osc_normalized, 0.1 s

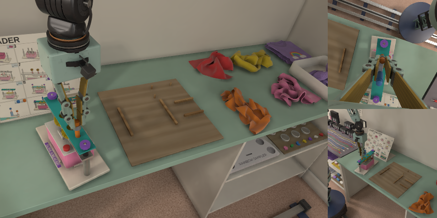R 520 64 222, 0 0 -100, -87 49 1, 17. Base. Camera 78 -310 780, 72 20 -66, 39 -91 14

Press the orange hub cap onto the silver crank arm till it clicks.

[0.000, 0.000, -0.002, 0.000, 0.000, 0.000, 0.67, 0.000, 0.000, 0.000]
